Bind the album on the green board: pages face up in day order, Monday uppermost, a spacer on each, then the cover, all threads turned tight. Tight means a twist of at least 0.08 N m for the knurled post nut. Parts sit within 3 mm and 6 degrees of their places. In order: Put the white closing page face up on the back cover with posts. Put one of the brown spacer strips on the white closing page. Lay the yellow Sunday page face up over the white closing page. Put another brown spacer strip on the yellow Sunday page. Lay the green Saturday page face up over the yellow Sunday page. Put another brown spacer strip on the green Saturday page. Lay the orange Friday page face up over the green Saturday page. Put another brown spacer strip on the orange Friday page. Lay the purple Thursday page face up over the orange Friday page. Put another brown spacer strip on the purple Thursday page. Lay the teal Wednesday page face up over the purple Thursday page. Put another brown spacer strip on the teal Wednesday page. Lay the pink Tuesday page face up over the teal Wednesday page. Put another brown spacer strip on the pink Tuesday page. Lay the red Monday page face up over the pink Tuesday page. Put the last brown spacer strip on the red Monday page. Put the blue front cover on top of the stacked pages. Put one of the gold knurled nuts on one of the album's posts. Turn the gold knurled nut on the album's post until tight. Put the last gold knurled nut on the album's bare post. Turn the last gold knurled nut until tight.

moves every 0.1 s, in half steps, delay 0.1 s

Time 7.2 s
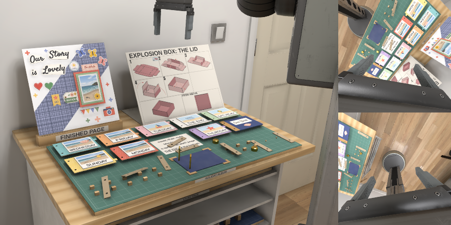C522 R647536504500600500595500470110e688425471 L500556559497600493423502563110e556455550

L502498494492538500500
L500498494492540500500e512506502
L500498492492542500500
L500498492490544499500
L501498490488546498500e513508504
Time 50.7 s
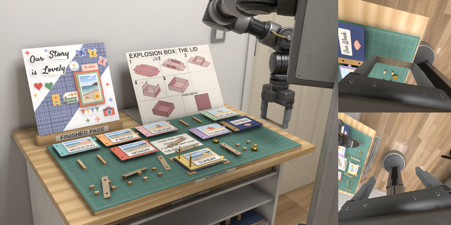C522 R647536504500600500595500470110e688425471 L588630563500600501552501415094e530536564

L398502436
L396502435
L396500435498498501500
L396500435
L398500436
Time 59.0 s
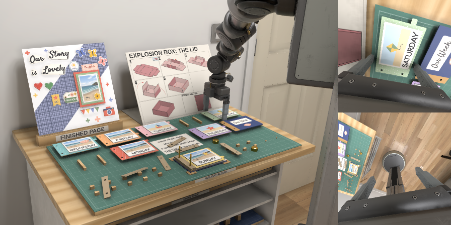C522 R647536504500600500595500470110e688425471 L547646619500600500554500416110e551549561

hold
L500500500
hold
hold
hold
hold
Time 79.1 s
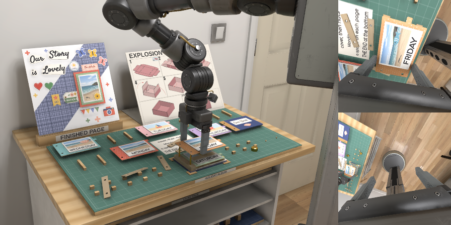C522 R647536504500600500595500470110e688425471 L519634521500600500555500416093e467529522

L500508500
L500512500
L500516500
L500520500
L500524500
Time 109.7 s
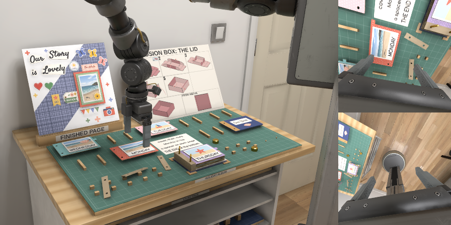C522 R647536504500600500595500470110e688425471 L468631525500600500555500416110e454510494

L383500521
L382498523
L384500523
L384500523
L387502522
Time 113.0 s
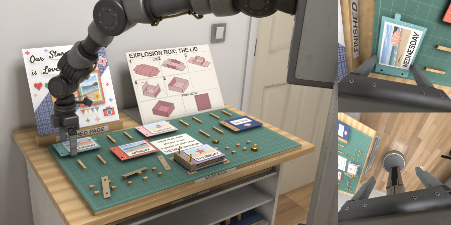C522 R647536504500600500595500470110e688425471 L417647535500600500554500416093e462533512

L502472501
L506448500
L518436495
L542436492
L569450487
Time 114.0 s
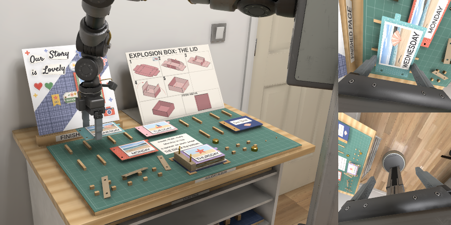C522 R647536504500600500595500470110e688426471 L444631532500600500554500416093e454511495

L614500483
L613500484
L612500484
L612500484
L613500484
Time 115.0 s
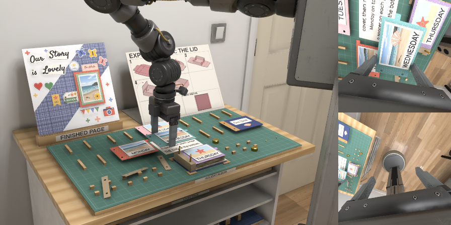C522 R647536504500600500595500470110e688426471 L501631523500600500554500416093e459519509

L591504490
L566512489
L542514492
L518516495
L507512498
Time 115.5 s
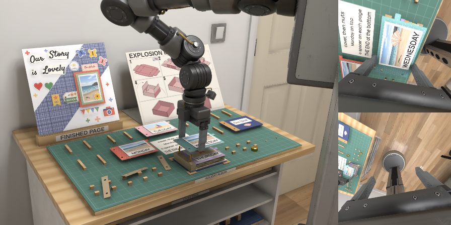C522 R647536504500600500595500470110e688425471 L519633521500600500554500416093e467528522

L500508500
hold
hold
hold
L500502500500498500500
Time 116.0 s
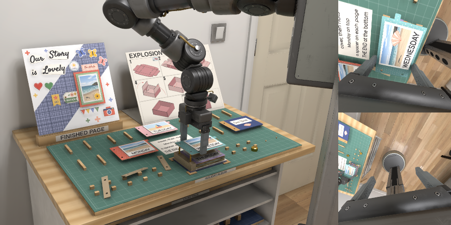C522 R647536504500600500595500470110e688425471 L519634521500600500554500416093e467528522

L500504500
L500508500
L502512501
L502518501
L500520500
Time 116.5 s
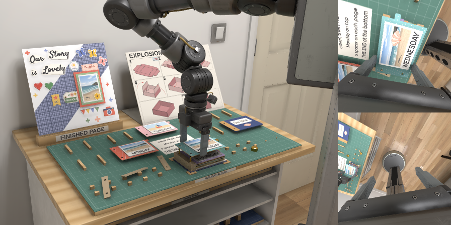C522 R647536504500600500595500470110e688425471 L519637521500600500555500416093e468530523

L500522500
L501522498
L500520500
L500512500500500500516
hold
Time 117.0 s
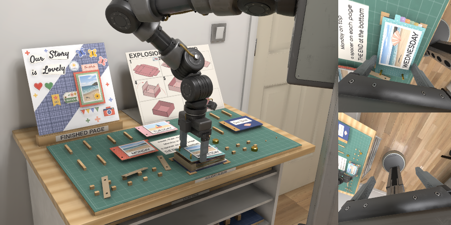C522 R647536504500600500595500470110e688425471 L519642521501600500555500416093e468532524

hold
hold
hold
hold
hold
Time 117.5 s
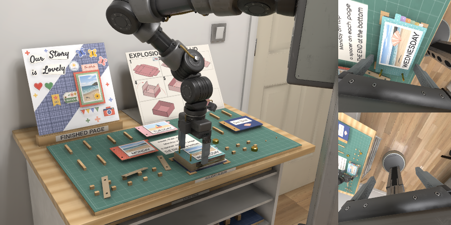C522 R647536504500600500595500470110e688425471 L519642521500600500555500416109e469532524

hold
L500488500
L500474500500496500500
L497464497500482500500
L492462493500470500500
L484466491500462500500
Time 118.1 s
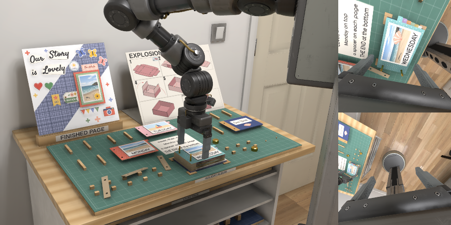C522 R647536504500600500595500470110e688425471 L518636520500600500564500423109e466529522

L476470489500460500500
L469480486500460500500
L463486483500460500500
L462494480500460500500
L462496480500462500500
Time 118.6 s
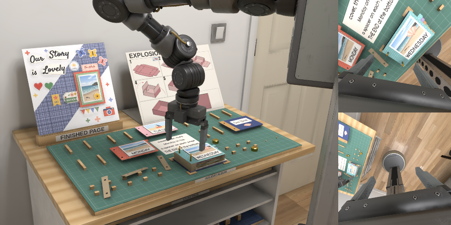C522 R647536504500600500595500470110e688425471 L510631517500600500587500450109e460522512

L463500483500462500500
L463500483500460500500
L463500483500460500500
L462500482500460500500
L462500482500462500500
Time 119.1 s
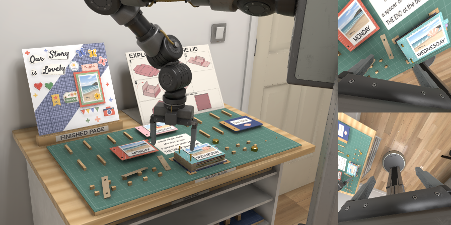C522 R647536504500600500595500470110e688425471 L501631512500600500599500483109e456516503

L462500482500462500500
L462498480500462500500
Re502500501 L462498482500460500500e492482466
L463500483500460500500e492484466
L463500483500460500500
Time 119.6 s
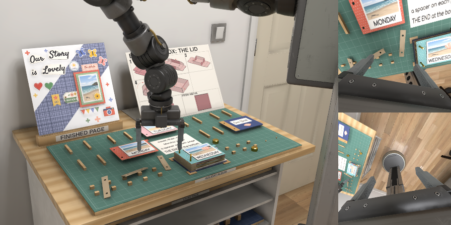C522 R647536504500600500595500470110e688425471 L491631508500600500598500518109e454511495

L462502480500462500500
L462502482500462500500
L462506482500460500500
L463508483500460500500
L463510483499462502500
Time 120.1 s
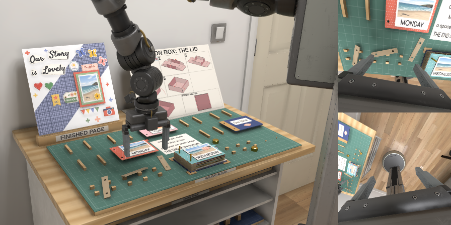C522 R647536504500600500595500470110e688426471 L481632503500600500586499551109e453507489

L465514483499462502500
L472522487500464500500
L482526490500468500500
L491522495500478500500
L498514499500488500500e504508520
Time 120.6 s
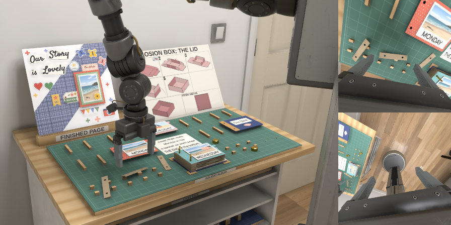C522 R647536504500600500595500470110e688426471 L475637500500600500568500573109e453509491

L500506500
L501502498
hold
hold
hold
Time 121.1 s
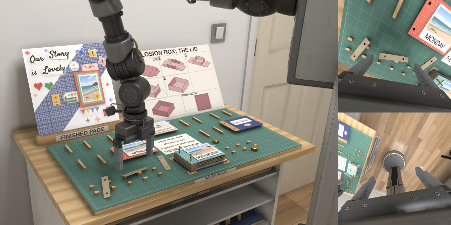C522 R647536504500600500595500470110e688425471 L475638500500600500567500574109e454509493

L500512500500498500500
L500526500500496500500
L500540500500496500500
L500546500500496500500
L501538498500496500500
L500524500
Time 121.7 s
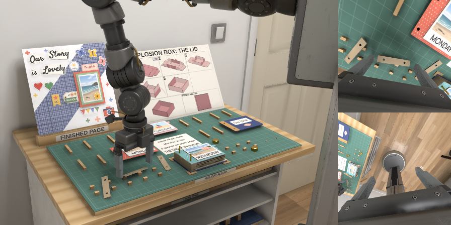C522 R647536504500600500595500470110e688425471 L475646500500600500565500576109e456517501

L500510500
hold
hold
L501500498500500500479
hold
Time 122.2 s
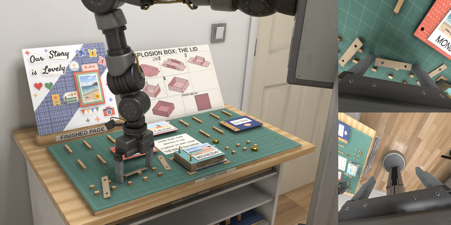C522 R647536504500600500595500470110e688425471 L475648500500600500564500577109e456518502

L500500500
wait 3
L500500500500500500495
hold
hold
L502490501
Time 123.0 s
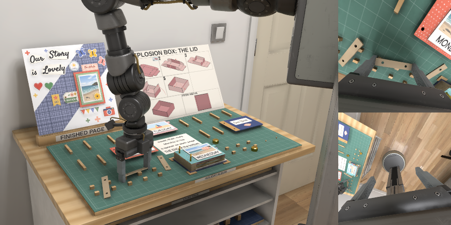C522 R647536504500600500595500470110e688425471 L475649500500600500564500577093e456518502

L500480500500502500500
L498476506500510500500
L496480511500520500500
L497492516500530500500
L497504518500532500500
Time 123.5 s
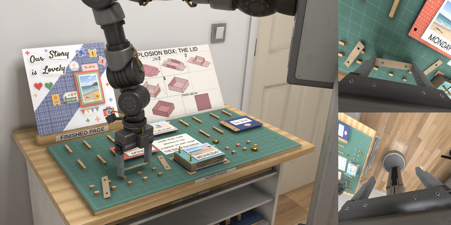C522 R647536504500600500595500470110e688425471 L474644502500600500573500568093e455514499

L498514514500526500500
L498520508500516500500
L499518502500508500500
L500512500500502500517
hold
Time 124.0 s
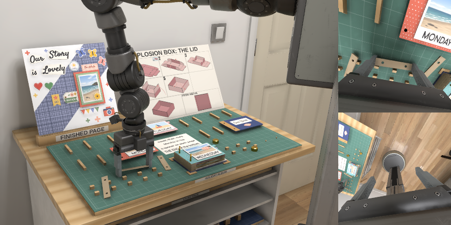C522 R647536504500600500595500470110e688425471 L474648504500600500582500558094e456518502

L501502498500500500500
hold
hold
hold
L500500500500504500500
L500500500500508500478
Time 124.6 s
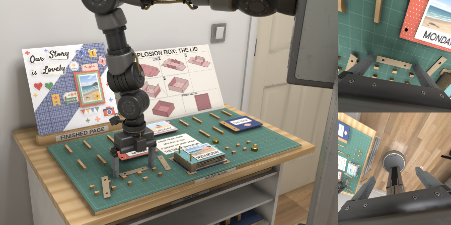C522 R647536504500600500595500470110e688425471 L474649504500600500582500557110e456518502

hold
L500500500500504500500
hold
hold
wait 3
L500486500
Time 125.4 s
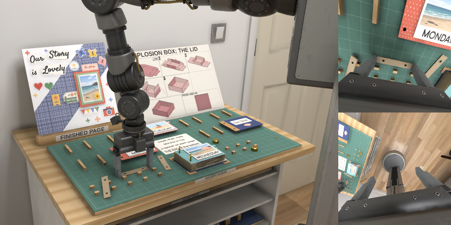C522 R647536504500600500595500470110e688425471 L474649504500600500584500554094e456518502

L500472500500502500500
L500460500500512500500
L504456501500526500500
L510456503500536500500
L515458505500540500500
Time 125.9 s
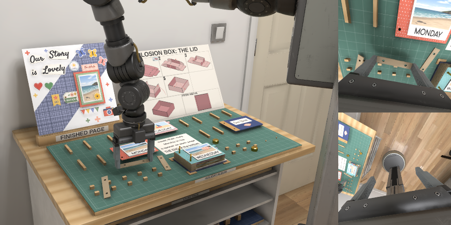C522 R647536504500600500595500470110e688425471 L475639504500600500592500540094e454510495

L521462506500540500500
L526466510500540500500
L534472512500540500500
L538480514500540500500
L540488512500540500500
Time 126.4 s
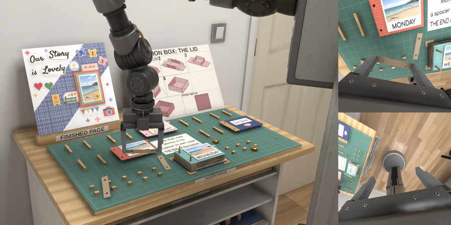C522 R647536504500600500595500470110e688425471 L482631507500600500600500505094e454507493

L542494513500540500500
L544498513501540498500
L544500513501540498500
L542500515500540500500
L543500515500542500500
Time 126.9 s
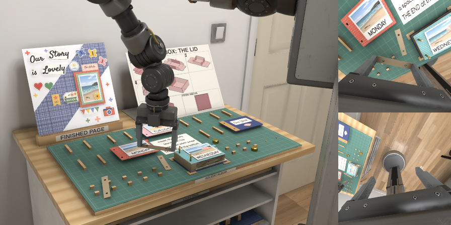C522 R647536504500600500595500470110e688425471 L493631510500600500595500470094e455511498

L543500515500542500500
L544500513500540500500
L544500513500540500500
L544500513500540500500
L543500515500540500500
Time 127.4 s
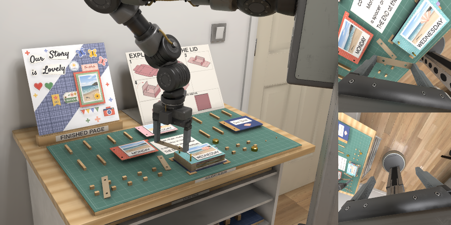C522 R647536504500600500595500470110e688425471 L504631514500600500578500438094e457518506

L542504515500540500500
L540508514500538500500
L533512510500532500500
L519514506500520500500
L508512502500510500500
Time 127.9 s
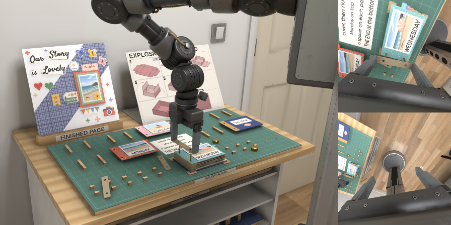C522 R647536504500600500595500470110e688425471 L512633517500600500557500418094e461525513

L500508500
hold
hold
hold
L502502501
L500504500
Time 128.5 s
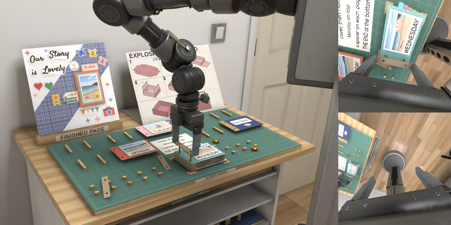C522 R647536504500600500595500470110e688425471 L512634517500600500556500417094e462526514

L501510498
L501512498
L501516498
L500518500
L500520500
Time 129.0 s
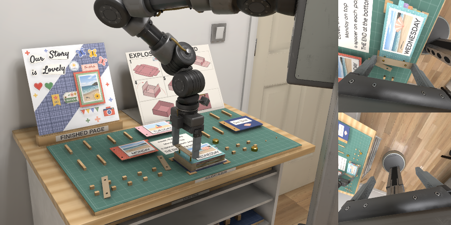C522 R647536504500600500595500470110e688425471 L512637516500600500556500417094e462527515

L500522500
L500522500
L500516500496500499516
L499504502
hold
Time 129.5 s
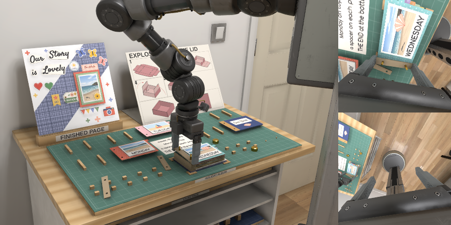C522 R647536504500600500595500470110e688425471 L512641517500600500556499417098e463530516

hold
hold
hold
hold
L500490500
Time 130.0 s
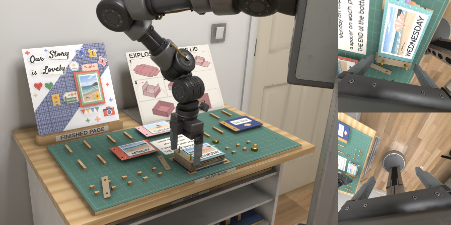C522 R647536504500600500595500470110e688425471 L512641517500600500556500417110e463530516

L499474502
L495456509
L489448522
L479460542500502500500
L468480563
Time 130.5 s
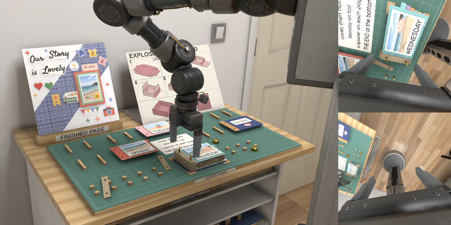C522 R647536504500600500595500470110e688425471 L511632520500600500556500417110e461523513

L458496583
L452500596
L450500602
L450500602
L451500600
